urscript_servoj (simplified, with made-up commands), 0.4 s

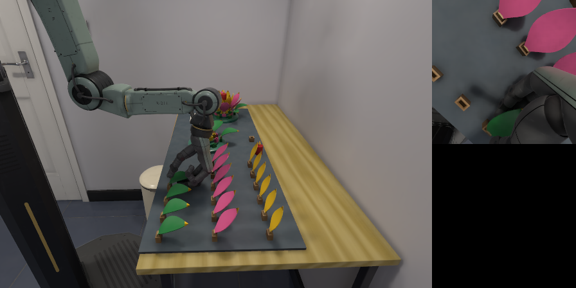R joints 48 3 91 -10 -105 -23, 255 -257 55, -72 29 -62, 53 -34 -78, 24, tips 20 34 149, 31 77 150, 8 77 150, -13 49 79. Torso joints 760. Base. Camera -52 -815 509, 56 68 -47, 77 -64 0
servoj([0.8417, 0.0517, 1.5854, -0.1802, -1.8312, -0.4028])
rq_move(202)
set_thumb([0.020, 0.034, 0.149])
set_index([0.031, 0.077, 0.150])
set_middle([0.008, 0.077, 0.150])
set_ring([-0.013, 0.049, 0.079])
set_torso([0.760])
set_base([0.000, 0.000, 0.0000])

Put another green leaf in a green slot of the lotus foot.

servoj([0.8415, 0.0626, 1.5540, -0.1845, -1.8578, -0.4093])
rq_move(205)
set_thumb([0.020, 0.035, 0.149])
set_index([0.031, 0.076, 0.150])
set_ring([-0.013, 0.049, 0.080])
set_base([0.000, 0.000, 0.0004])
